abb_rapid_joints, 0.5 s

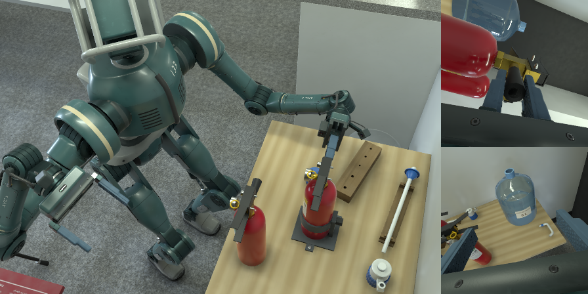R joints 0 72 66 136 90 -93 -152, 335 -381 487, 89 10 -44, 10 -99 -2, 110. L joints 31 15 5 85 -84 78 34, 563 152 278, 34 -94 1, 9 4 99, 24. Torso joints 348. Base. Camera 860 -541 1321, -43 43 -80, 78 62 -9
T_ROB_R: MoveAbsJ [-0.4,71.6,66.2,135.9,90.3,-93.4,-152.2], vmax, fine, tool0;
T_ROB_R: g_MoveTo 110.0;
T_ROB_L: MoveAbsJ [30.8,15.1,5.0,85.3,-84.0,78.4,33.8], vmax, fine, tool0;
T_ROB_L: g_MoveTo 24.1;
Set_torso [347.6];
Set_base [0.0,0.0,0.0];

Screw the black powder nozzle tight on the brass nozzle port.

T_ROB_L: MoveAbsJ [31.0,14.3,6.0,85.7,-85.5,79.5,-28.9], vmax, fine, tool0;
T_ROB_L: g_MoveTo 0.0;
